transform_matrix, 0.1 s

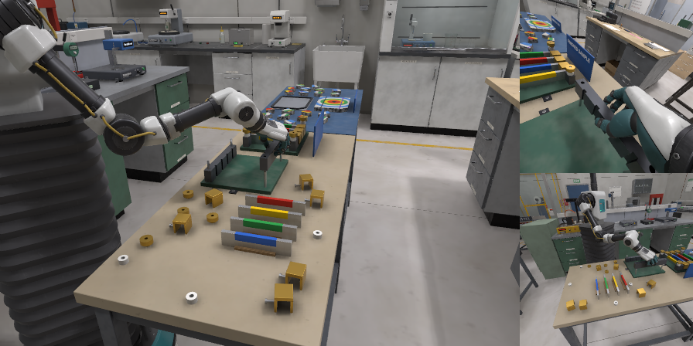R 636 -227 950, 16 34 -93, 98 -19 10, 20, tips 24 38 125, 27 80 126, 5 66 122, -12 54 116, -25 42 101. Base. Camera 90 -1168 1381, 42 80 -43, 88 -47 -1
matrix: 0.147 0.976 0.161 0.636 0.921 -0.195 0.337 -0.227 0.360 0.099 -0.927 0.950; gripper: 0.020; thumb: 0.024 0.038 0.125; index: 0.027 0.080 0.126; middle: 0.005 0.066 0.122; ring: -0.012 0.054 0.116; little: -0.025 0.042 0.101
base: 0.000 0.000 0.000

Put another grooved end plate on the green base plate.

matrix: 0.146 0.976 0.165 0.635 0.922 -0.195 0.336 -0.227 0.359 0.103 -0.928 0.955; gripper: 0.004; thumb: 0.017 0.076 0.103; index: 0.026 0.066 0.124; middle: 0.005 0.056 0.117; ring: -0.011 0.045 0.111; little: -0.019 0.038 0.098
